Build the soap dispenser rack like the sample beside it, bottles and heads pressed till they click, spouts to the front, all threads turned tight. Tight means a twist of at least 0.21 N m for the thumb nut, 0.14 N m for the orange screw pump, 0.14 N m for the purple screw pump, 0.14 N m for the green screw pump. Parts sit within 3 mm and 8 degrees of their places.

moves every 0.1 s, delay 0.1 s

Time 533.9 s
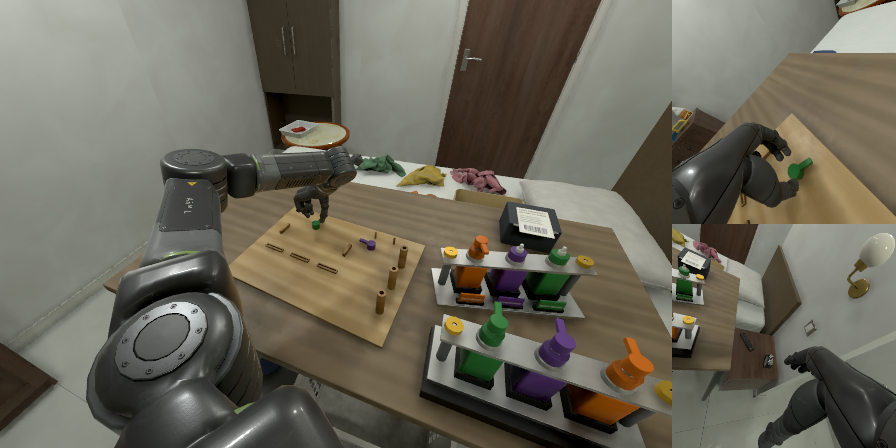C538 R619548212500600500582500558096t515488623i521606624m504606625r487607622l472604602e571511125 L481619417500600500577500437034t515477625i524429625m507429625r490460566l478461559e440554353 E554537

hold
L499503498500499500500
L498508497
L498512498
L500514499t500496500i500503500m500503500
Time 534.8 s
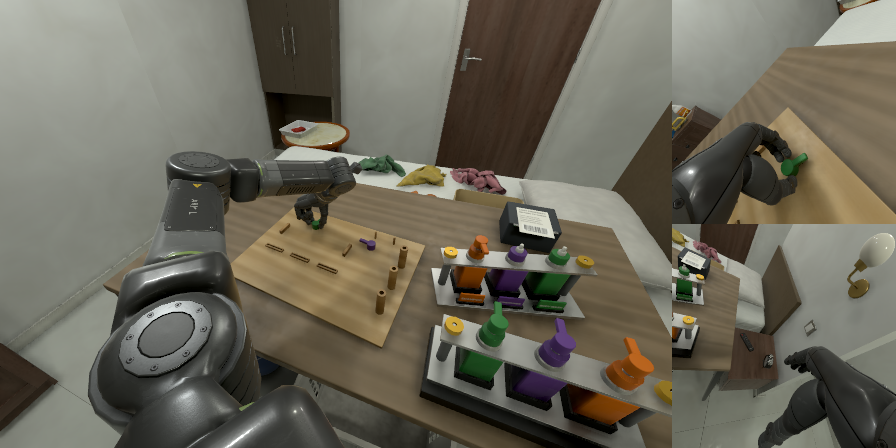C538 R619548212500600500582500558096t515488623i521606624m504606625r487607622l472604602e571511125 L480626416500600500578500437023t515470624i524432625m506432625r490460566l479461559e441555353 E554537

Lt500502501i500499501m500500501r500500501l500500501
Lt501489497i499505499m500506498r500500499l500500499
Lt502479492i499510497m499510496r500500497l501500497
Lt502478492i499511497m499511496
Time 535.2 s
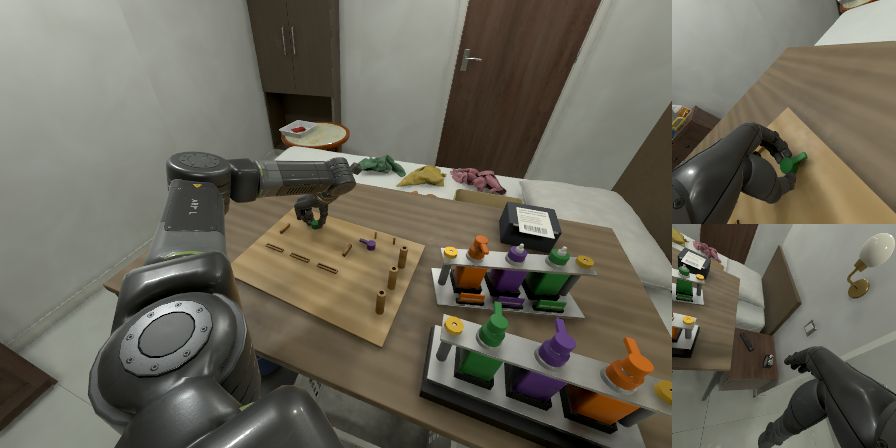C538 R619548212500600500582500558096t515488623i521606624m504606625r487607622l472604602e571511125 L480626416500600500578500437019t515467623i523433625m506434625r490460565l479461559e441555353 E554537

Lt502484494i499510497m500509497r500500497
Lr500500497l500500498
Ll500500498
Lt501484494r500500497l500499498
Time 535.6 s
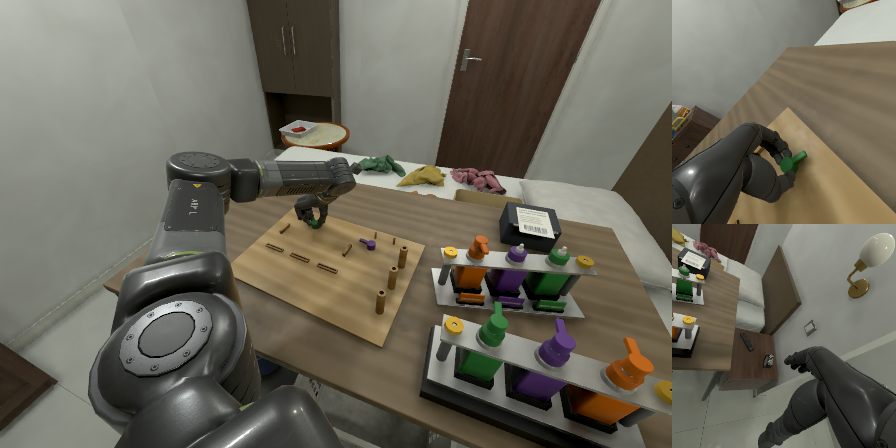C538 R619548212500600500582500558096t515488623i521606624m504606625r487607622l472604602e571511125 L480626416500600500578500437016t516465623i524434625m506436624r490460561l479461555e441555353 E554537

hold
Lr500499498l500499498
L501498500
L501494500
L506489497500503500500r499499498l500499499
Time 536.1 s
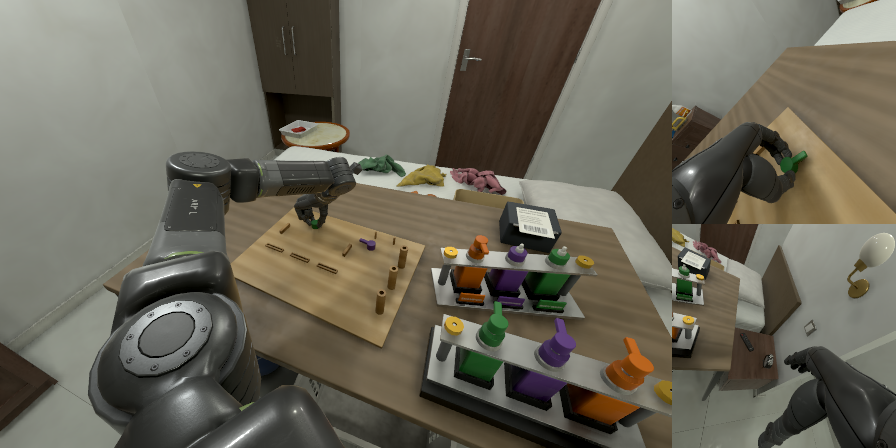C538 R619548212500600500582500558096t515488623i521606624m504606625r487607622l472604602e571511125 L480625416500600500578500437016t516466623i524434625m506436624r490459558l479459552e441555353 E554537

L514485493500509500500
L524482488500514500500
L531480485500518500500r500498499
L534480483500520500500
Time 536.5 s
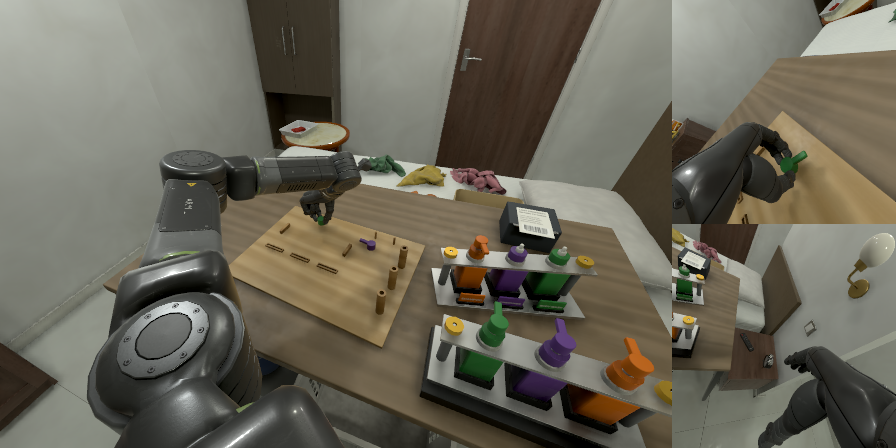C538 R619548212500600500582500558096t515488623i521606624m504606625r487607622l472604602e571511125 L487619413500600500568500427016t516466623i524434625m506436624r490458556l478459551e439554353 E554537

L535480483500520500500
L536480483500520500500
L536481483500520500500e506492503
L536481483500521500500e506493502
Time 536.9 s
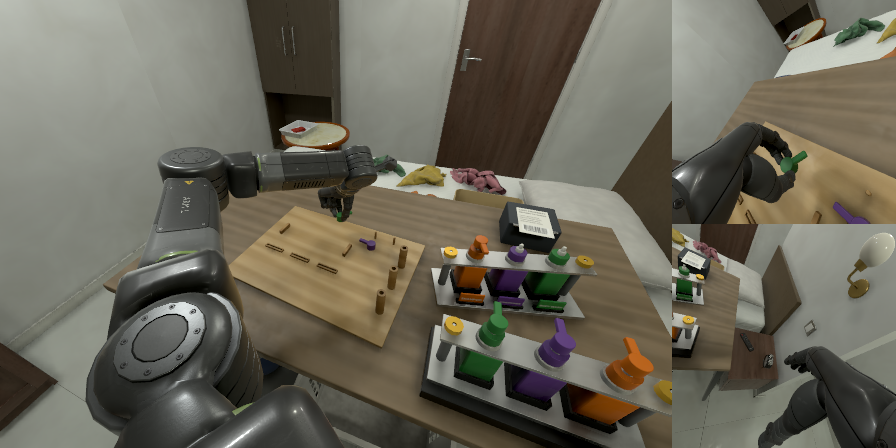C538 R619548212500600500582500558096t515488623i521606624m504606625r487607622l472604602e571511125 L501612406500600500545500411016t516466623i524434625m506436624r490457556l478459551e440553353 E554537

L536481483500521500500
L536483483500520500500
L536483483500520500500
L536482483500520500500
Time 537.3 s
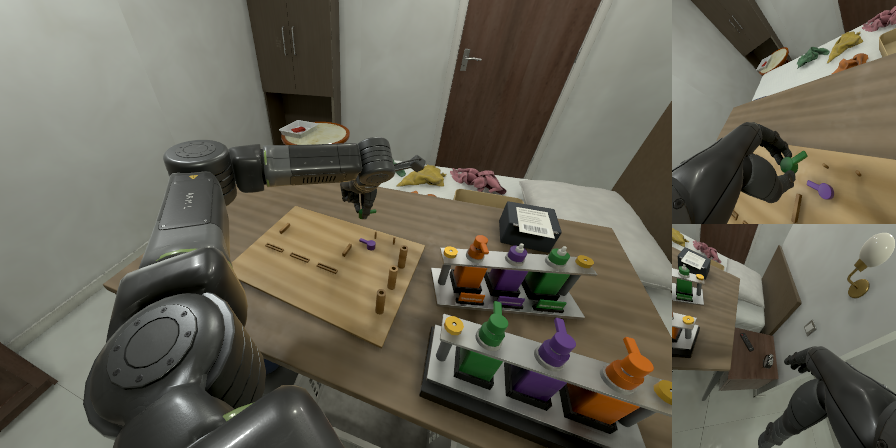C538 R619548212500600500582500558096t515488623i521606624m504606625r487607622l472604602e571511125 L516604399500600500517500401016t516466623i524434625m506436624r490457556l478459551e443551354 E554537

L537482483499521499500
L536483483499520499500
L536484483500520500500
L536484482500520500500e517492504
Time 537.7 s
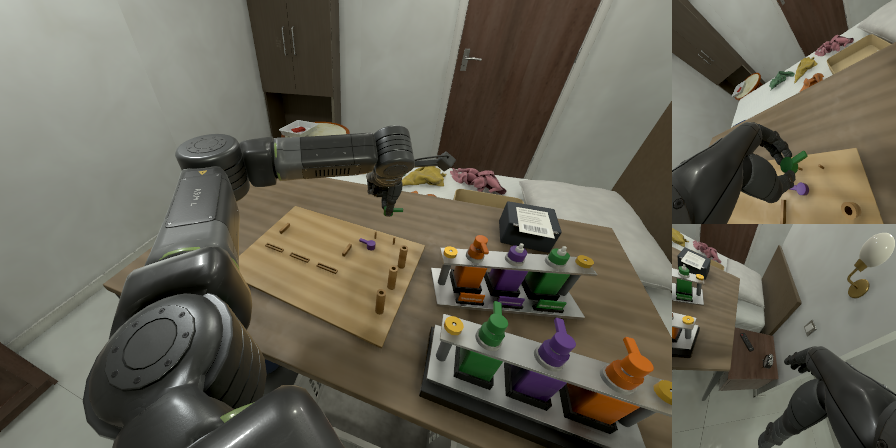C538 R619548212500600500582500558096t515488623i521606624m504606625r487607622l472604602e571511125 L530597392500600500488500401016t516466623i524434625m506436624r490457556l478459551e448549355 E554537

L537484482500521500500e517491503
L536484483500520500500
L536484483500520500500
L537485483500520499500
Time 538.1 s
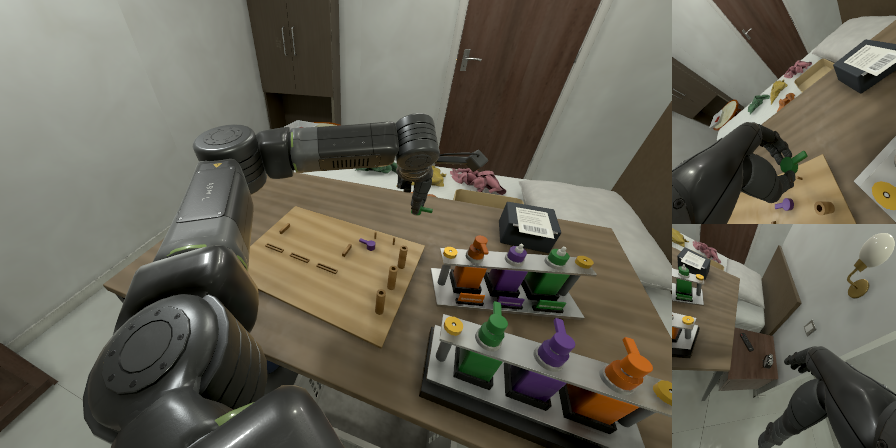C538 R619548213500600500582500558096t515488623i521606624m504606625r487607622l472604602e571511125 L545591385499600500460500408016t516466623i524434625m506436624r490457556l478459551e455546357 E554537

L537486482500520499500
L537486482500520500500
L536486482500520500500e523493501
L537487482500521499500e524493500
